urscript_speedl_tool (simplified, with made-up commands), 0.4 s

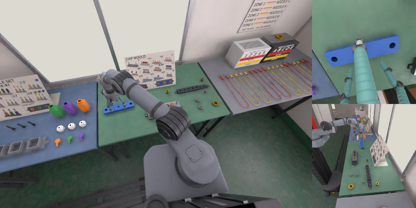R -301 842 530, 0 100 0, 68 0 73, 102. Base. Head -8 57. Camera 893, 0 84 55, 100 0 0

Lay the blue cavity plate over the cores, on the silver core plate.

speedl(in_tool([0.001, 0.001, 0.048, 0.00, 0.00, 0.00]), a=5)
rq_move(52)
set_base([0.000, 0.000, 0.000])
set_head([0.00, 0.00])
